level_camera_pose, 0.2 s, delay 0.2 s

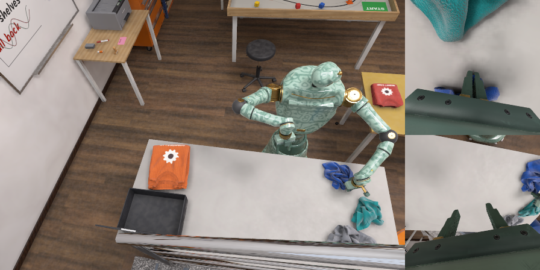R 363 1423 760, 4 97 -22, 98 0 18, 60. L 822 1738 607, 1 100 1, -99 1 -17, 4. Base. Camera 1766, -8 85 53, 100 9 0
R591856440504597478598500518060 L705935402501600501401501483004 B500500500

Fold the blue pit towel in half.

L704919402501600501401501483006
